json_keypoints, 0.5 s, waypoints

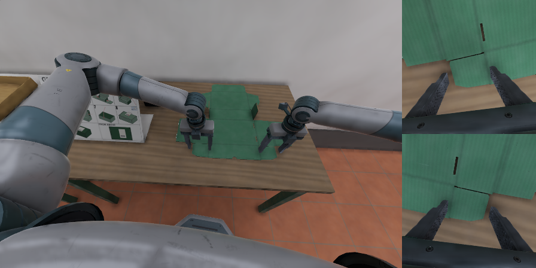R 520 -252 33, -1 6 -100, 17 -98 -6, 84. L 486 76 33, 0 -6 -100, 4 -100 6, 84. Base. Head 9 54. Camera 125 11 646, 57 9 -81, 16 -99 0
{"right": {"points": [521.5, -258.3, 152.3, 511.4, -200.2, 35.5, 529.1, -302.8, 29.5]}, "left": {"points": [485.0, 82.3, 152.5, 487.7, 23.6, 35.6, 483.5, 127.6, 29.7]}, "base": [0.0, 0.0, 0.000], "head": [0.158, 0.949]}

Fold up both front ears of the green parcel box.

{"right": {"points": [522.5, -256.5, 134.4, 511.8, -198.5, 17.7, 530.3, -300.9, 11.6]}, "left": {"points": [483.7, 82.2, 133.7, 486.4, 23.4, 16.9, 482.2, 127.5, 11.0]}, "base": [0.1, 0.1, 0.000], "head": [0.157, 0.949]}
